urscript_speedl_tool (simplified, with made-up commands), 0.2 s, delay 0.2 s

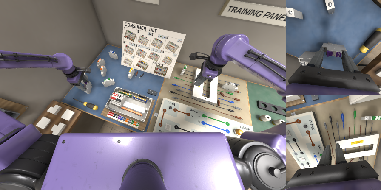R 297 431 291, 1 100 0, 36 0 93, 18. L -399 557 350, 0 100 0, -3 0 -100, 58. Base. Head 0 64. Camera 621, 0 90 44, 100 0 0

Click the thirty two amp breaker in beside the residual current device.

right: speedl(in_tool([0.000, 0.000, 0.000, 0.00, 0.00, 0.00]), a=5)
right: rq_move(207)
left: speedl(in_tool([-0.001, 0.000, -0.059, 0.00, 0.00, 0.00]), a=5)
left: rq_move(163)
set_base([0.000, 0.000, 0.00])
set_head([0.00, 0.00])
